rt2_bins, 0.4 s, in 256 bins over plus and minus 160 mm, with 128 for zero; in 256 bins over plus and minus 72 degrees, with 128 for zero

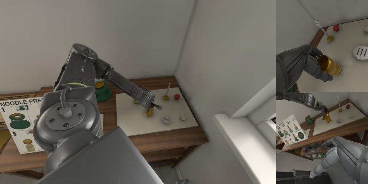R 204 -28 1015, -79 44 -43, 60 70 -38, 81, tips 13 -10 103, 18 89 104, 3 89 105, -11 90 102, -24 88 86. L 428 341 923, 0 0 -100, -87 -50 0, 68, tips 13 1 105, 18 -79 106, 3 -80 106, -11 -80 102, -23 -80 90. Base. Head 50 47. Camera 103 62 1503, 43 52 -73, 77 -64 0

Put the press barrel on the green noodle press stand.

0 128 128 128 128 128 128 0 128 128 128 128 128 128 128 128 128 128 128 128 128 128 128 129 128 128 128 128 128 66 128 125 128 128 131 128 128 131 128 128 133 128 128 133 130 128 128 128 128 128
